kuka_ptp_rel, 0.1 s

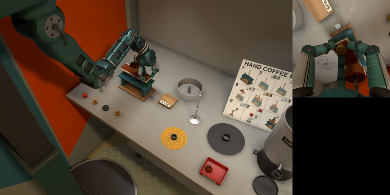R joints -11 17 85 -36 -84 -117, 514 17 903, 1 0 -100, -59 81 -1, 34, tips 0 -25 152, 22 13 152, -22 13 152. Torso joints 790. Base. Camera -157 -611 1774, 48 45 -75, 67 -74 -2

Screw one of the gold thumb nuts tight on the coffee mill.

PTP_REL {A1 -0.03, A2 -0.13, A3 0.30, A4 -0.01, A5 -0.12, A6 -0.05}
GRIP(34.3)
